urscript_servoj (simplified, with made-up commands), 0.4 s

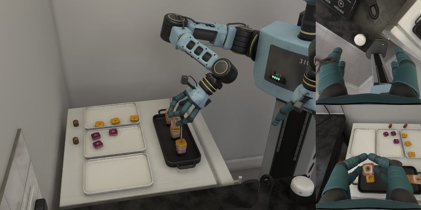R joints 108 46 -105 129 -126 100 23, 492 -210 188, 63 -40 -67, -54 -84 -1, 0, tips 19 -8 128, 19 7 127, -19 21 131, -19 -21 131. L joints 118 47 -89 109 -64 104 -25, 398 164 284, 0 0 -100, 0 -100 0, 112, tips 19 66 131, 19 -66 131, -19 -66 131, -19 66 131. Torso joints 683. Base. Camera 1164 384 837, -59 -59 -56, -70 71 -1
right: servoj([1.8921, 0.8065, -1.8358, 2.2480, -2.1923, 1.7444, 0.3997])
right: rq_move(255)
right: set_thumb([0.019, -0.008, 0.128])
right: set_index([0.019, 0.007, 0.127])
right: set_middle([-0.019, 0.021, 0.131])
right: set_ring([-0.019, -0.021, 0.131])
left: servoj([2.0663, 0.8283, -1.5503, 1.9094, -1.1169, 1.8154, -0.4295])
left: rq_move(0)
left: set_thumb([0.019, 0.066, 0.131])
left: set_index([0.019, -0.066, 0.131])
left: set_middle([-0.019, -0.066, 0.131])
left: set_ring([-0.019, 0.066, 0.131])
set_torso([0.683])
set_base([0.000, 0.000, 0.0000])

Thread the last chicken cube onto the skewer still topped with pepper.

right: servoj([1.8854, 0.7735, -1.8226, 2.3014, -2.1525, 1.8234, 0.4834])
right: set_thumb([0.019, -0.006, 0.127])
right: set_index([0.019, 0.002, 0.125])
right: set_middle([-0.019, 0.002, 0.125])
right: set_ring([-0.019, -0.003, 0.125])
set_base([0.000, 0.000, -0.0001])
